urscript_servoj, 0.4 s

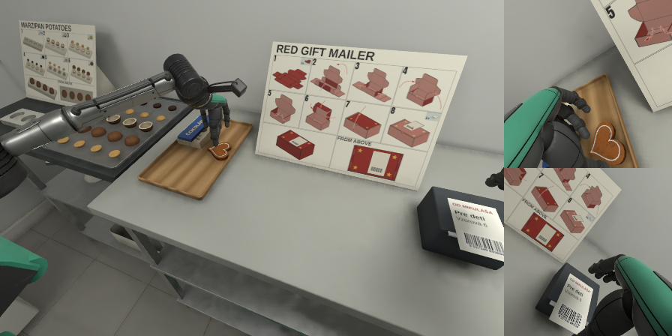R joints 64 78 -49 142 53 -78 62, 428 -217 1042, 15 0 -99, 99 0 15, 96, tips 15 -12 123, 21 106 124, 4 106 125, -13 107 122, -28 103 103. L joints 71 63 -64 98 53 -68 47, 585 325 958, 0 0 -100, -98 -19 0, 55, tips 15 -1 124, 21 -91 126, 4 -52 125, -12 -52 122, -28 -54 110. Torso joints 266. Base. Head 22 38. Camera 124 32 1325, 66 29 -69, 37 -93 -4
servoj([1.1099, 1.3663, -0.8605, 2.4822, 0.9307, -1.3668, 1.0868]) # right
rq_move(0) # right
set_thumb([0.015, -0.012, 0.123]) # right
set_index([0.021, 0.106, 0.124]) # right
set_middle([0.004, 0.106, 0.125]) # right
set_ring([-0.013, 0.107, 0.122]) # right
set_little([-0.028, 0.103, 0.103]) # right
servoj([1.2382, 1.0992, -1.1220, 1.7083, 0.9321, -1.1874, 0.8204]) # left
rq_move(109) # left
set_thumb([0.015, -0.001, 0.124]) # left
set_index([0.021, -0.091, 0.126]) # left
set_middle([0.004, -0.052, 0.125]) # left
set_ring([-0.012, -0.052, 0.122]) # left
set_little([-0.028, -0.054, 0.110]) # left
set_torso([0.266])
set_base([0.000, 0.000, 0.0000])
set_head([0.3828, 0.6646])

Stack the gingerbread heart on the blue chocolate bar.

set_index([0.021, 0.105, 0.124]) # right
set_little([-0.028, 0.104, 0.102]) # right
rq_move(157) # left
set_thumb([0.015, -0.017, 0.124]) # left
set_index([0.021, -0.086, 0.126]) # left
set_middle([0.004, -0.051, 0.125]) # left
set_ring([-0.012, -0.055, 0.122]) # left
set_little([-0.027, -0.056, 0.109]) # left
set_base([0.000, 0.000, -0.0001])
set_head([0.3817, 0.6646])
